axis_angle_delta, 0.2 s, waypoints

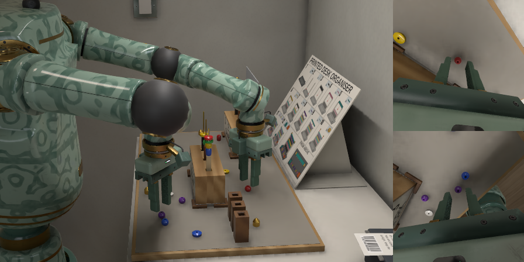R 344 -118 855, 0 0 -100, -64 -77 -1, 31. L 567 -2 851, 1 0 -100, 50 -87 0, 31. Camera 348 -1192 1412, 7 94 -34, 100 -8 -1

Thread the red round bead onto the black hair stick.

right position: 0.0 0.0 0.0
left position: -0.2 0.0 -1.7
